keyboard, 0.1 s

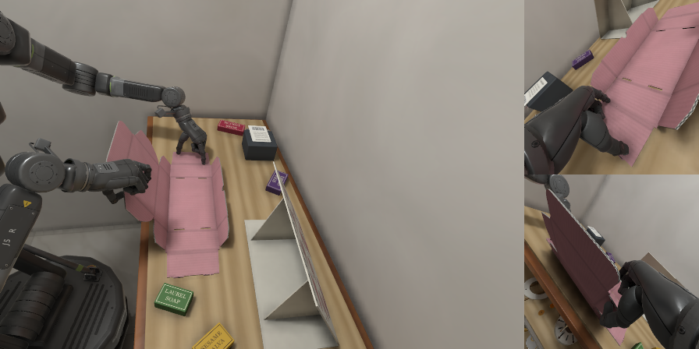R -215 541 497, 26 94 23, 71 -35 61, 24, tips 17 19 106, 16 74 108, 6 44 75, -10 40 66, -22 39 60. L -138 689 841, -6 99 -16, -93 0 36, 63, tips 15 7 124, 15 -100 125, 6 -44 74, -10 -41 66, -21 -39 60. Base. Camera 716, 12 65 75, 98 -19 0

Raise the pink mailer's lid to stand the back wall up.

R> d21 r6 w4 k1 e2 j1 x1 L> x15 thumb 0 -1 1
